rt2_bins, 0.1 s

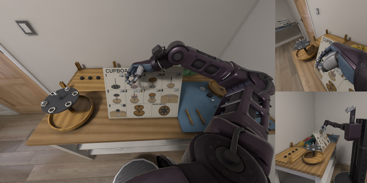R 400 -137 276, -17 73 -66, 98 15 -8, 8, tips 12 25 104, 13 52 105, 5 38 53, -8 35 48, -18 34 43. Base. Head -26 47. Camera 122 -39 528, 61 -30 -73, -45 -90 0

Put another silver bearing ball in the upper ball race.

0 135 146 128 125 127 129 255 128 128 128 128 128 128 128 128 128 128 128 128 128 128 128 128 128 128 128 128
